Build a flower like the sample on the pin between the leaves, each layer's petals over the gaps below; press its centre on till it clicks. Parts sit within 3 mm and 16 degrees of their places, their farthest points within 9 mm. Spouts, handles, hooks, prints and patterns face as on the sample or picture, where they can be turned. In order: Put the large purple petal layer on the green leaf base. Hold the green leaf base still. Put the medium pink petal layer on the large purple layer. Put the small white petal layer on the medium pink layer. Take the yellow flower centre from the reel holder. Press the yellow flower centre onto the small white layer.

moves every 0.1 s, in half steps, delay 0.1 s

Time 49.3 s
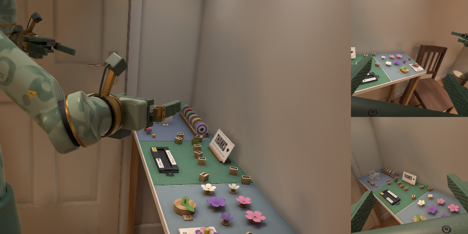C518 R492546426544507589590491456110e412498392 L413547546588511453454492412110e302513546

hold
B502500499
B508501497
B516502494
B524503492
B529503490
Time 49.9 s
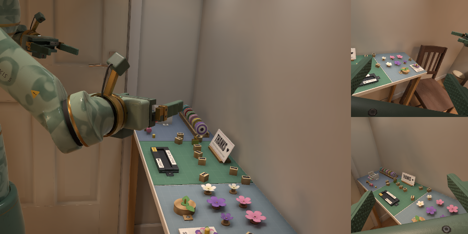C518 R494546427545506589589491455110e414498394 L416547548587511452453493412110e305513549

B532503488
B533503488
B531503489
B528503490
B522503492
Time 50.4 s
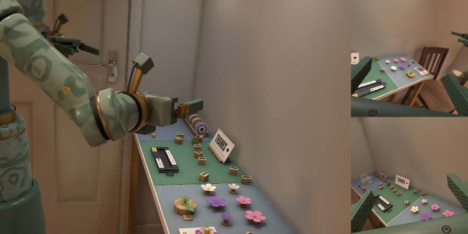C518 R504546434549507587587491452110e422498403 L431547557585511449449492414110e320513562

B515502494
hold
hold
hold
hold
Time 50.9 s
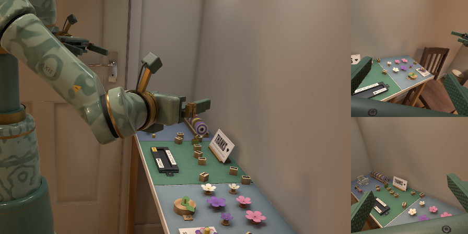C518 R507546435550507586586491450110e425498407 L436547560584511447448492415110e326513568

hold
hold
hold
hold
hold
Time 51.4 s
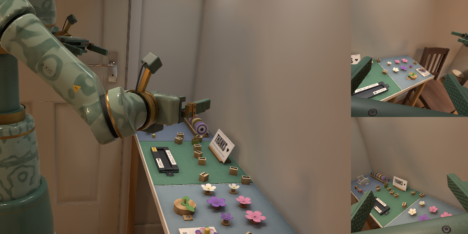C518 R507546435550507586586491450110e425498407 L436547560584511448448492415110e326513568

R502500500
R509498506498502500500
R516498510497504497500
R524496512495506497500e502500500
R533494516495510495500e503498497
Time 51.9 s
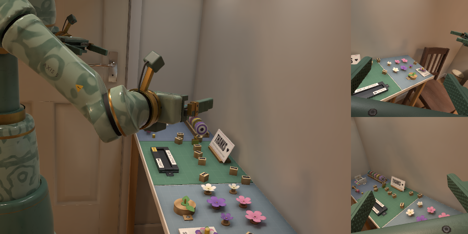C518 R508546436551507585586490449110e425498407 L436547560584511448448492415110e326513567

R542490520493512494500e502498499
R548488524493514496500e502500500
R556484526493518496500e504500501
R559482529493522496500e504500501
R561476529495524497500e504500501
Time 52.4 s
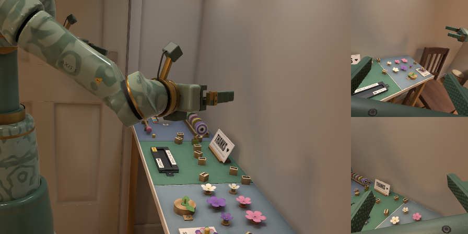C518 R520544442561510578579484441110e426498407 L436547560584511448448492415110e326513568

R561472529496526499500e504500501
R558472532497530503500e504502501
R554470532501532506500e502500500
R546472532502530511500e504500501
R535474533503530515500e503500503
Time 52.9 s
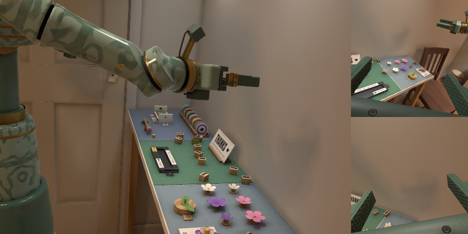C518 R537536451580513559560483422110e428498407 L436547560584511448448492415110e326513567

R525476533504530517500e503500503
R515482532504530519500
R502488533503526523500
R490492535502524527500e506500499
R479496534501522529500
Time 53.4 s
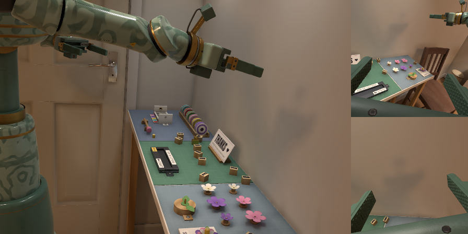C518 R541531459588525539542494410110e429498408 L436547560584511448448492415110e326513567

R469498534499518529500
R464500530497514528500
R458500529495510528500
R455500526494508525500
R454500522492506523500
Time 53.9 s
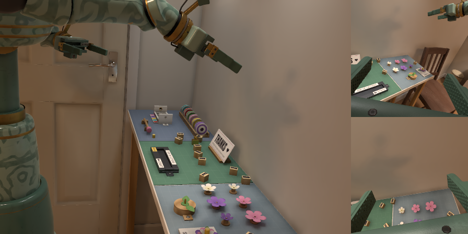C518 R532531468583550525527503404110e430498408 L436547560584511448448492415110e326513568

R456500520493504521500
R459498517494502517500
R464498512494502515500
R470498507495500513500e507496498
R478498505496500509500e507494496
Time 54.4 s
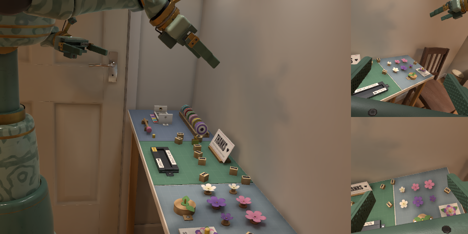C518 R521531473574564519524501403110e431499409 L436547560584511448448492415110e326513568

R487500503
R495500503498500501500
hold
R500498500
hold
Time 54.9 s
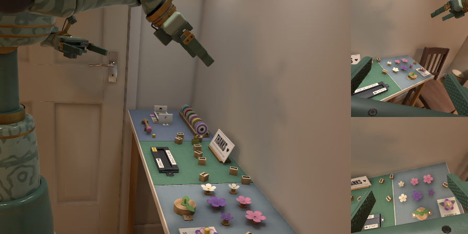C518 R518530473572567518524500403110e432499409 L436547560584511448448492415110e326513567

hold
R500502500 L500502500
R500508500e511498490 L500508500e498506508
R500516500e519498482 L500514500e494514515
R500522500e521504480 L500522502e494522515
R500528500e518512484 L498530500e497528512
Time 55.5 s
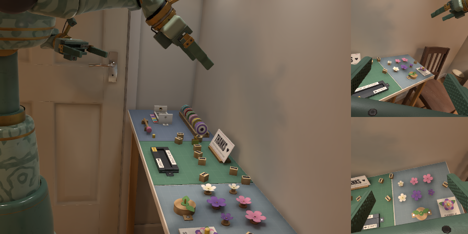C518 R518533473572567518524500403110e433498407 L436550560584511448448492415110e326514569

R500536500e517520488 L498538500e497534512
R500544500e515524487 L500544500e500540510
R500550500e515528489 L500550500e502542509
R500550500e513530491 L500550500e502542507
R500546500e512530493 L500546500e501542506
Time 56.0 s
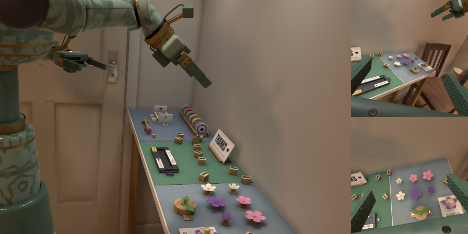C518 R518545473572567518524500403110e438504404 L436561560584511447448492415110e325523572

R500542500e512530495 L500542500e499540506
R500540500e510532494 L500540500e499540506
R500540500e510532494 L500542500e499540506
R500542502e509532496 L498542500e499540504
R500540500e507532496 L498540500e499540504
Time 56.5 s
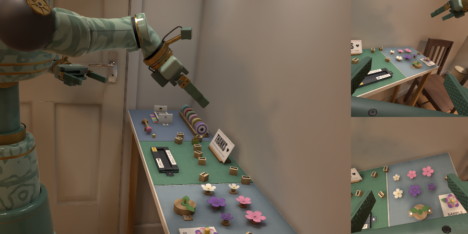C518 R518556473572567518524500403110e441512402 L436573560584511447448493415110e325534573

R500542500e507532496 L500542500e499540504
R498542500e507532496 L500542500e499540504
R500540500e507532496 L500540502e499540504
R500538500e507532496 L500538502e497540505
R500542500e509534496 L500542500e499540504
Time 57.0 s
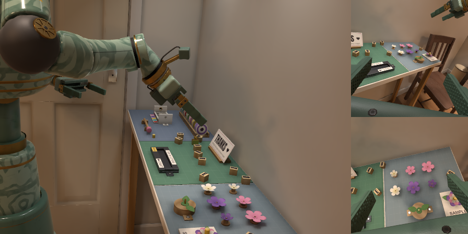C518 R518567473572567518524500403110e443521401 L436584560584511447448493415110e325545574

R500542500e507534496 L498544500e499540504
R500540500e507532498 L498542500e499540504
R500540500e507532496 L500538500e499540504
R498540500e509532496 L500538498e499540504
R498542501e507534498 L500542500500500502500e499540504
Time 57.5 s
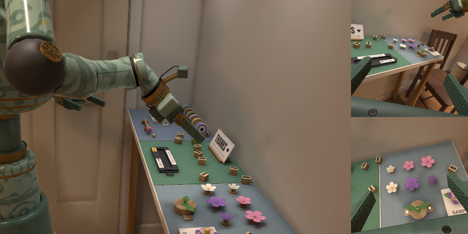C518 R518578473572567518524500403110e445530400 L436595560584511447448493415110e325556575

R500542502e507534498 L500542500e501540504
R502540500e509532498 L500540500e499540504
R500540500e509532496 L500540500e499540504
R500542500e507532498 L500544500e501542504
R500540500e507532498 L500540500e501540504
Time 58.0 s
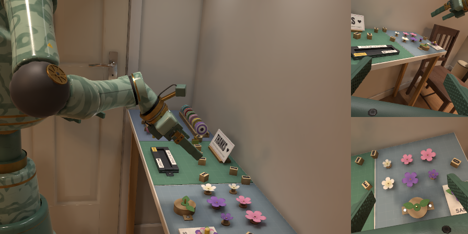C518 R518589473572567518524500403110e447538400 L436606560584512447448492415110e325566576

R500540500e509530498 L500540500e499538504
R500540500e509530498 L498540500e499538504
R500540500e509530498 L500540500e499538504
R500540500e509530498 L500540500e501538504
R500538500e509530498 L500538500e501538506
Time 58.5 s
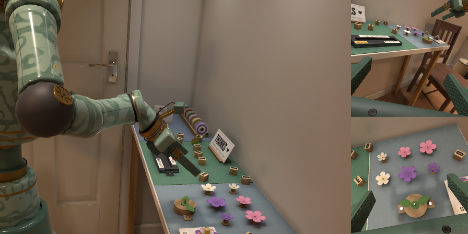C518 R518599473572567518524500403110e449547399 L436616560584512447448492415110e325577577

R500538500e509530498 L500540500e499538506
R500540500e511530498 L500542500e501540504
R500542500e511528498 L500540500e501540504
R500538500e513526497 L500536500e499538506
R498532500e513522497 L500532500e496536509
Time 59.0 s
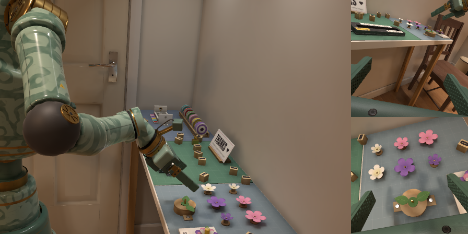C518 R518611473572567518524500403110e452555399 L436628560584512447448492415110e325587579

R498526500e515516495 L498528500e496532509
R500518500e513508497 L500518500e498522508
R500510500e511502498 L500510500e499512504
Re506496499 Le501504502
hold
